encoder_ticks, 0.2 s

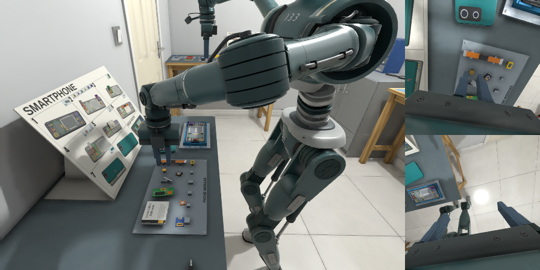R joints -22 124 31 121 120 -78 44, 359 -289 1132, 0 0 -100, 0 -100 0, 110. L joints 88 44 -109 93 -92 69 -39, 479 224 899, -1 -1 -100, -100 -1 1, 19. Torso joints 455. Base. Camera 347 716 1280, 3 -86 -50, -100 -3 0
1802,3459,2396,3428,3408,1161,2544,110,3046,2545,805,3109,998,2835,1604,19,455,0,0,2048

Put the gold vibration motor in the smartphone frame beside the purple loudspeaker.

1802,3459,2396,3429,3408,1161,2545,110,3033,2541,802,3098,988,2823,1602,19,455,0,0,2048
